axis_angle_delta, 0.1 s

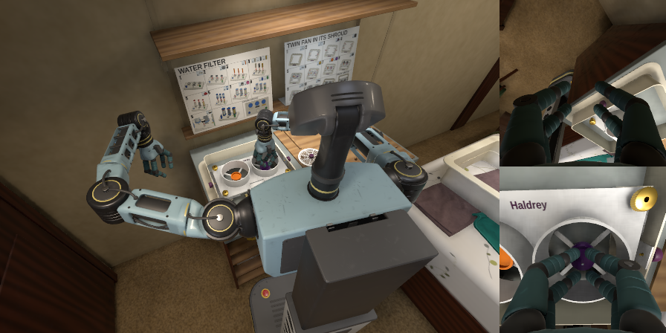R 491 27 80, -1 0 -100, 16 -99 0, 5, tips 19 -11 130, 19 11 130, -19 12 130, -19 -10 129. L 456 446 179, -9 -15 -98, 86 -50 0, 32, tips 19 24 131, 19 -24 131, -19 -24 131, -19 24 131. Base. Camera -240 205 828, 69 -10 -72, -20 -98 -6

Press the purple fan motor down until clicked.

right position: 0.0 0.0 -0.1; rotation: -0.12 0.18 0.98 0.3; gripper: 0.0; thumb: 0.0 0.8 -0.3; index: 0.0 -1.2 -0.5; middle: 0.0 -1.2 -0.5; ring: 0.0 1.2 -0.5
left position: 0.0 0.0 0.0; gripper: 3.2; thumb: 0.0 0.0 0.0; index: 0.0 0.0 0.0; middle: 0.0 0.0 -0.1; ring: 0.0 0.0 0.0
base: 0.0 0.0 0.0
